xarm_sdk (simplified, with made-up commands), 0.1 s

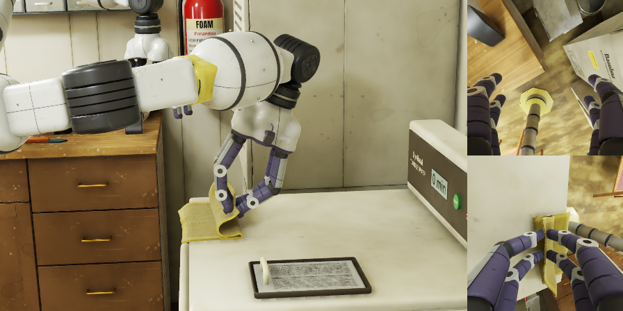R 735 -265 946, -38 3 -92, -92 5 38, 1, tips 29 -12 235, 29 14 236, -29 13 236, -29 -14 236. L 548 555 1007, 0 1 -100, 83 -56 -1, 202, tips 29 117 235, 29 -117 234, -29 -117 234, -29 117 234. Camera 591 -1891 1471, 8 96 -25, 100 -9 -3
right.set_servo_cartesian([735.1, -264.7, 945.7, 157.4, 0.8, -93.2])
right.set_gripper_position(5)
right.move_thumb(29.3, -12.3, 235.5)
right.move_index(29.5, 14.4, 236.0)
right.move_middle(-29.5, 13.3, 236.5)
right.move_ring(-29.5, -13.5, 235.7)
left.set_servo_cartesian([547.7, 554.8, 1006.6, -179.7, -0.2, 56.3])
left.set_gripper_position(850)
left.move_thumb(29.5, 116.9, 234.5)
left.move_index(29.5, -116.9, 234.5)
left.move_middle(-29.5, -116.9, 234.5)
left.move_ring(-29.5, 116.9, 234.5)

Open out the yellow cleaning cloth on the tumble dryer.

right.set_servo_cartesian([787.3, -267.5, 942.9, 164.5, -0.2, -93.2])
right.set_gripper_position(0)
right.move_thumb(29.3, -3.4, 231.8)
right.move_index(29.5, 0.3, 230.1)
right.move_middle(-29.5, -1.5, 230.6)
right.move_ring(-29.5, -0.1, 230.3)
left.set_servo_cartesian([547.3, 554.5, 1007.2, -180.0, 0.0, 56.3])
